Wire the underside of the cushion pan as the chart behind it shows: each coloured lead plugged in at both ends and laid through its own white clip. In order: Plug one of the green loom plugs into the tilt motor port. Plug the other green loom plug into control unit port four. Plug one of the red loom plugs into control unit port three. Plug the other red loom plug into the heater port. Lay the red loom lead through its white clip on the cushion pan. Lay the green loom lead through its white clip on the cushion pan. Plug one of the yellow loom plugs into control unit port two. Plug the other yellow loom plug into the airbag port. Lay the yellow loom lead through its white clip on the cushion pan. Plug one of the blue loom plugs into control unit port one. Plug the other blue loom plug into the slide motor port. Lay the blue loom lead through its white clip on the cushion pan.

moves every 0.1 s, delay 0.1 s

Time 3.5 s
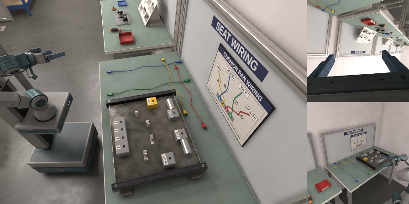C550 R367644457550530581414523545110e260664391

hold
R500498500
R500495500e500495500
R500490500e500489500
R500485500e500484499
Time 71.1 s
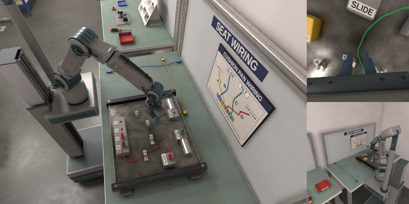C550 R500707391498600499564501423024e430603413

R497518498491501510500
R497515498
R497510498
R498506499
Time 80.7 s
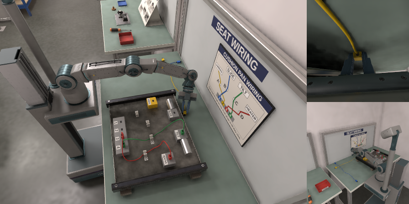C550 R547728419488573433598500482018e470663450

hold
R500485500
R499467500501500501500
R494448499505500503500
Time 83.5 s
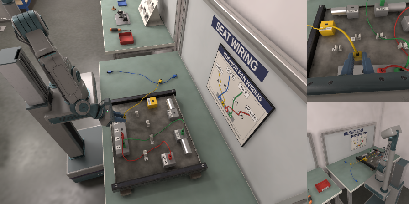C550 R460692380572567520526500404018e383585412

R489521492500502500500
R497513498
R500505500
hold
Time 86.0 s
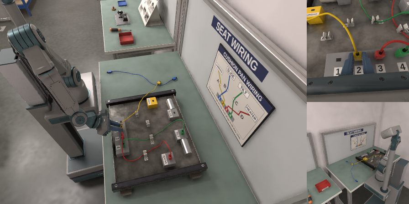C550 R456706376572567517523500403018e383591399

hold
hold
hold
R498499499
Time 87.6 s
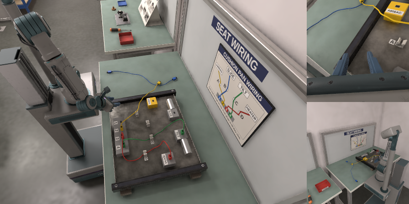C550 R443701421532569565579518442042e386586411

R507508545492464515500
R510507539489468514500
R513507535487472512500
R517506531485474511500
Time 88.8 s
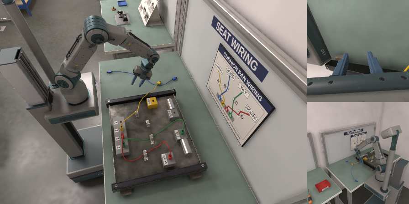C550 R470709461455587480588547507042e436602436

R546504528467494484500
R549504531467497479500
R551504534470501476500
R550505535475504476500
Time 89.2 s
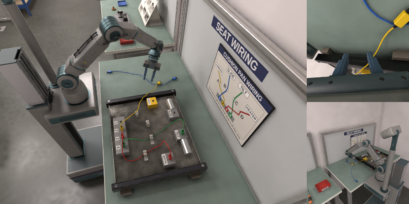C550 R490710474478575438597525496042e446614462

R543506531483505482500
R533508524491503489500
R521512514
R510515506
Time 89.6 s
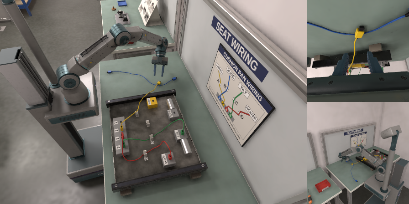C550 R507713487490564424599500487042e451633482

R504511501500500500500
hold
hold
hold
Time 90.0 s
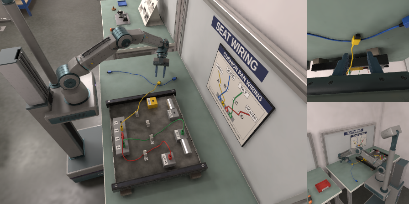C550 R508716488490564424599500487042e453639485

hold
R498500497506508497500e503493487
R496499495513517493500
R495499495518525491500
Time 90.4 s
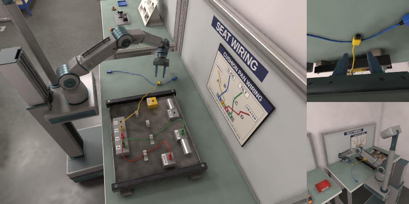C550 R508716488487569429598498480042e453638483

R494500499521531490500
R495501501521536490500
R496500500520538491500
R497500500518539493500
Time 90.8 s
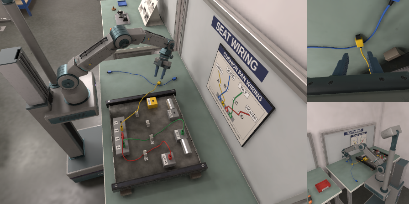C550 R506716487473588461578497437042e454629469

R497499501517540495500
R497499501515541496500
R498499500514541498500
R499499500513542500500
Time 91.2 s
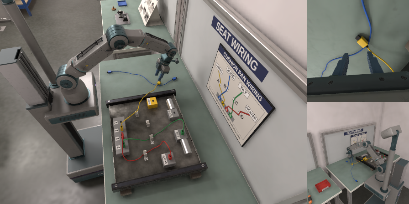C550 R504716487469595501530511405042e453621455

R500499500512542502500
R500498499511542504500
R500498498511541505500
R501499498510541507500e490489475
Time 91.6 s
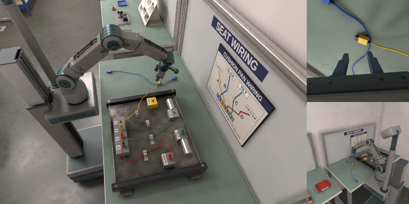C550 R504716487476591535470527409042e449615444

R501498498509541508500
R501499497509541509500
R501498496508541510500
R501499495508541511500
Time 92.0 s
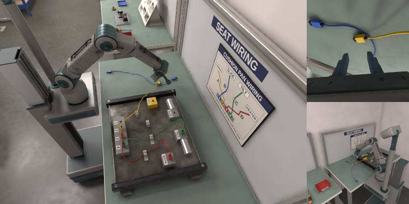C550 R505715486494583556421530447042e445611435

R502500495508540512500
R502501495508539512500
R502501495507537512500
R500502495506532511500
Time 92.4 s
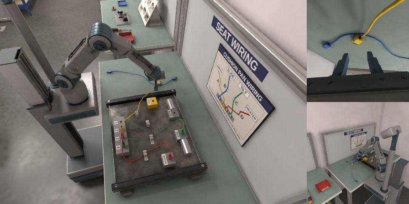C550 R506715484515577562401516504042e440607430

R501503495505527509500
R501505496504521507500
R500506498503516506500
R500505499502509503500
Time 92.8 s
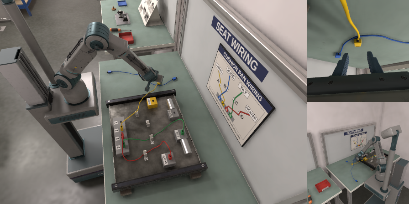C550 R506717482528575560409502541042e438605428

hold
R500500500500500500500
hold
hold
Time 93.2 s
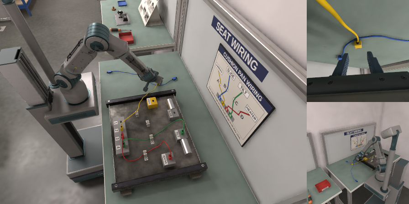C550 R506718482530575559411500546042e438605427

R503508508502500499500
R505517515504500498500
R504520511
R501515504
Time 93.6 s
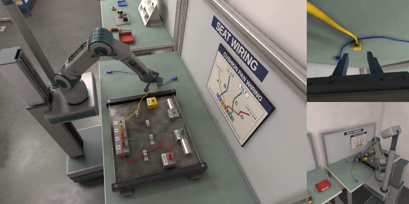C550 R507723486531573561411500546042e442609425

R499509500
R500505500
hold
R500501500
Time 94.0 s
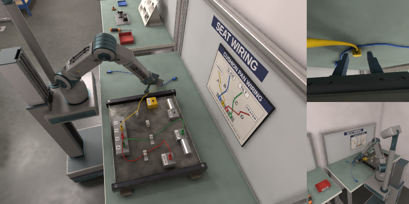C550 R508726486531572561411500546042e445614422

R500500500500500500460
R500500500500500500460
R500500500500500500470
hold
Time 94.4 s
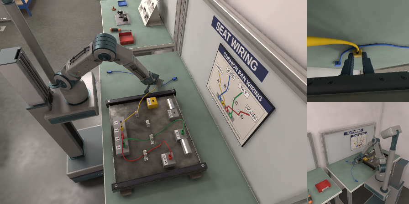C550 R508726486531572561411500546018e445614422

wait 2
R500486499
R498471498500500499500
R488459492497497495500
R478456484494492491500
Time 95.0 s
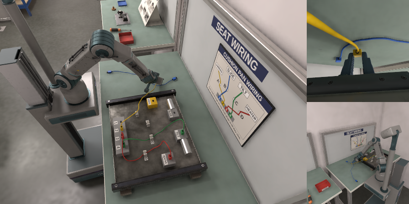C550 R507718486532572561411501545018e437605425

R472455479488485484500
R469458478483480478500
R469461477480477476500
R469463476478475476500
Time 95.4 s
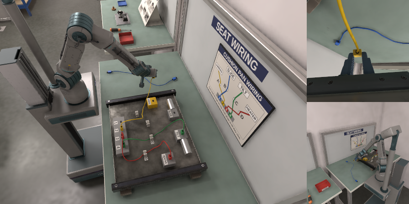C550 R496702478537574556407527526018e420592427

R469464476477474476500
R469464476476475477500
R469464474475475479500
R470466473475475480500
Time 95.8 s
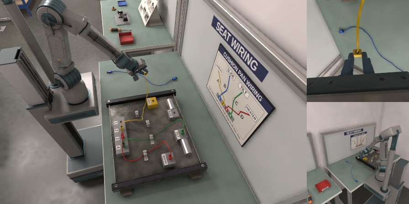C550 R483687468546576546422559480018e393582437

R472470471475475482500
R476476469476477484500e457504533
R488489467477479486500
R502503466478480488500
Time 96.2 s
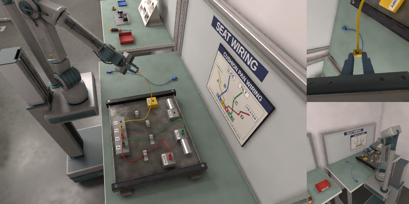C550 R471674455553577536454561435018e369581452

R517516465477479488500
R527523466475478487500
R531526470473478488500
R531525473474479489500
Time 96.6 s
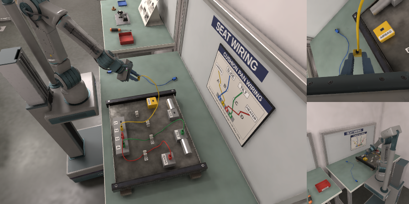C550 R478680440559577525494535407018e381580443

R530525476477482491500
R529526478481486493500
R525527482487491496500
R520527485493495498500
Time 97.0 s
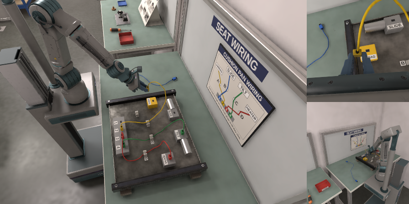C550 R490689431563576517519507402018e393582434

R511522491497498499500
R504516497
R500508500
hold
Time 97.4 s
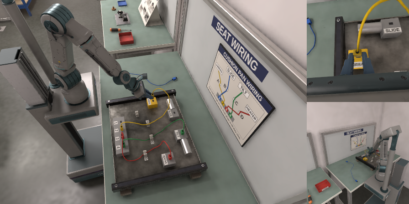C550 R495699427563576515523500403018e404586426

hold
hold
hold
hold
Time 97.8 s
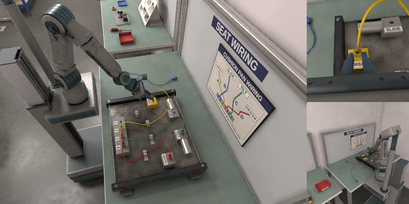C550 R495700427564576515523500403018e405586426

hold
hold
hold
hold
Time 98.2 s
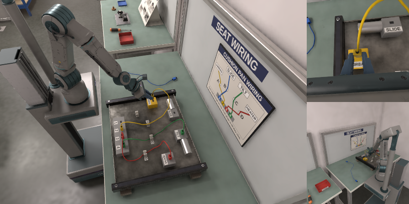C550 R495700427564576515523500403018e405586426

hold
R501506500499500502500
R502512501499500504500
R504512501499500503500
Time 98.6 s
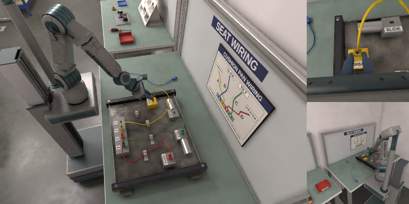C550 R495700427563576515523500403018e405586426

R503508500e507504494
R501506500e505503495
R500507500e506503498
R500509500500500501500e507503500
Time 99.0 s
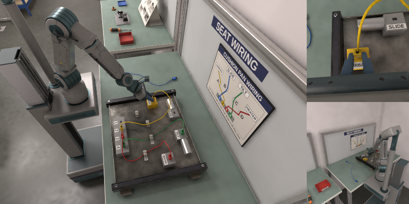C550 R497704427561578514523500403018e409588424

R500510501500500502500
R501511501500500503500
R501513501499500504500
hold
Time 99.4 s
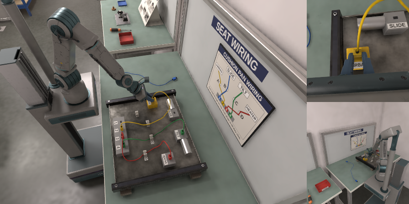C550 R496706427561578514523500403018e410589424

R501508500500500502500
R501506500500500501500
R501503500
R501501500500500501500
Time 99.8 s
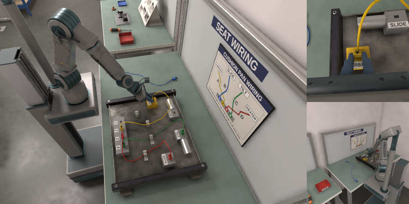C550 R496706427561578514523500403018e411589424

R500500500500500500500
hold
hold
hold
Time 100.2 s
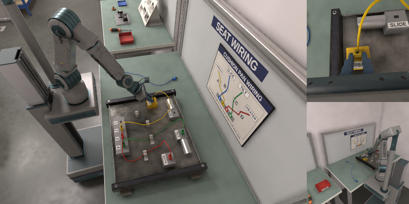C550 R496706427561578514523499403018e410589424

R501500500500500500518
hold
R500500500
hold
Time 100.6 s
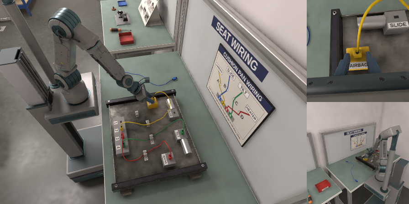C550 R497706427561578514523499403036e410589424

R494495499
R485488497
R480480493
R482476490501500499500
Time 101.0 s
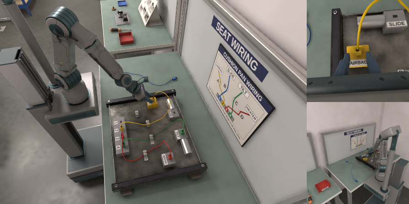C550 R494704427560578514523499403036e407587425

R494474483501496496500
R512472475501490492500
R526473470501485492488
R530478471501481497500
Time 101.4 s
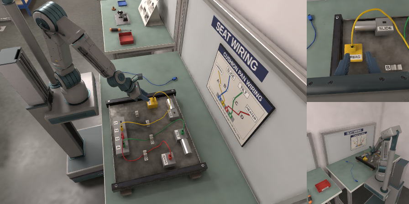C550 R491693420564574519530499404036e397584426

R528484475498480503500
R525488477495481509500
R522492478492484514500
R520497478489486517500
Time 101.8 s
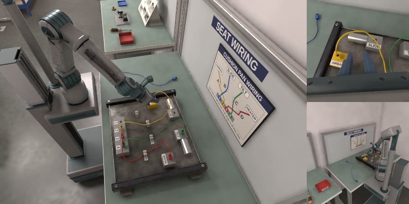C550 R504684407551579534557499418024e410590417

R519503477486489518500
R520511474484492519500
R517517478486495515500
R512520487492497508500
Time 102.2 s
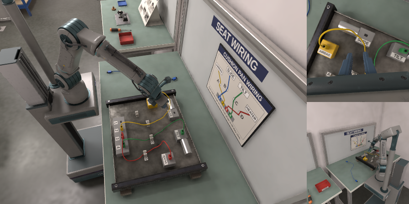C550 R511686398526593524568500427024e422597416

R505515494
R501507498499500500500
hold
hold
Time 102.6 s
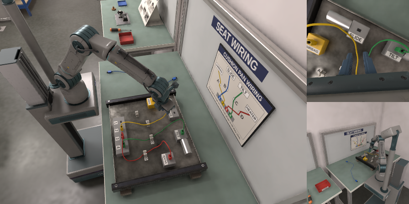C550 R514692394518597518570500429024e429601416

hold
R497509498499499502500
R494517497497498503500
R495520499497498503500
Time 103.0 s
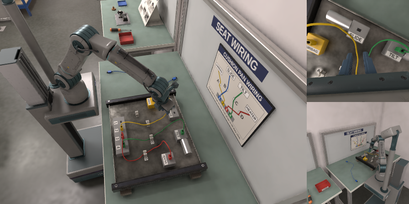C550 R514693394518597517570500429024e430602416

R498517501498498502500
R500514501
R501511501
R501507501
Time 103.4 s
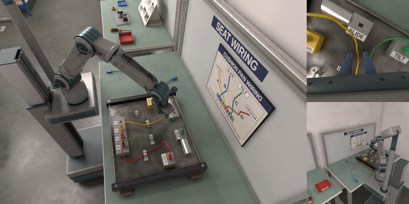C550 R513701394514598515572500431024e432604416

R501504501
hold
hold
R500500500500500500476
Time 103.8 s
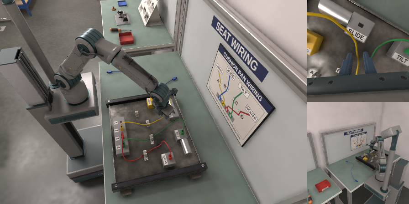C550 R513703394514598515572500431024e433605415

hold
hold
hold
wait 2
R491500508500506499500
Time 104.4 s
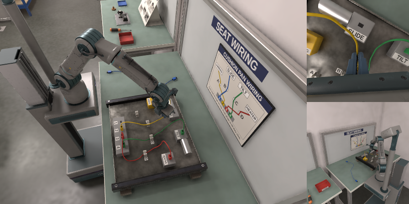C550 R513703394514598515572500431003e433605415

R482499516500514497500
R476498521500521495500
R475498522501526495500
R473499520503529494500
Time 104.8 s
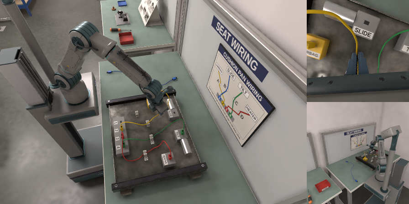C550 R507703400521597512558497419003e427598420

R470499517504529493500
R465500511504526493500
R463502507504522494500
R464505504502513497500
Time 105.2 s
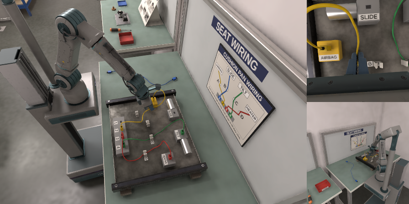C550 R494702407534594505521498402003e414589428

R468508502
R480514500
R492517499
R499512500
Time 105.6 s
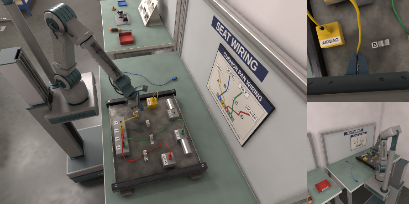C550 R482706408537593503509499400003e406586428

hold
hold
hold
hold
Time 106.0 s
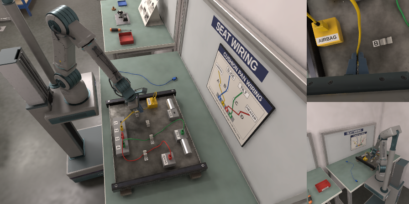C550 R481709408537593503509500400003e408587427

R501505499500499500500
R502510499500498500500
R502513499
R501513500
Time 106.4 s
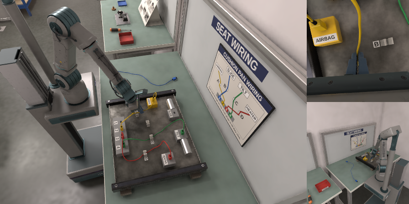C550 R482712408537593504511500401003e409588425

R499512500
R499511500
R500507499
R501503500501499500500
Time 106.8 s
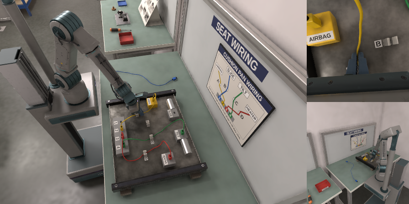C550 R482717407537593504511500401003e413590421

R501501500500494500500
R502501500500488501500
R503501501499488507500
R503501500497492513517
